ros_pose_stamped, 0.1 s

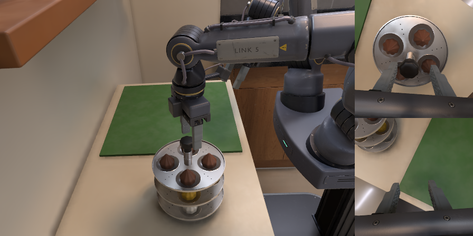R 367 10 242, 40 23 -88, 49 -87 -1, 48. L 498 270 239, 0 0 -100, -39 92 0, 55. Base. Camera 496 783 659, 5 -81 -58, -100 -2 -6
right_pose: {position: {x: 0.3672, y: 0.0103, z: 0.2421}, orientation: {x: -0.939, y: -0.247, z: -0.232, w: 0.064}}
right_gripper: {position: 0.0483}
left_pose: {position: {x: 0.4979, y: 0.2699, z: 0.2389}, orientation: {x: 0.197, y: -0.980, z: 0.001, w: 0.000}}
left_gripper: {position: 0.0553}
base: {forward: 0.0000, left: 0.0000, turn_left: 0.000}

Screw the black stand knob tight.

right_pose: {position: {x: 0.3667, y: 0.0102, z: 0.2423}, orientation: {x: -0.939, y: -0.247, z: -0.232, w: 0.064}}
left_pose: {position: {x: 0.4568, y: 0.2826, z: 0.2581}, orientation: {x: 0.258, y: -0.966, z: 0.002, w: 0.001}}
base: {forward: 0.0001, left: 0.0000, turn_left: 0.000}
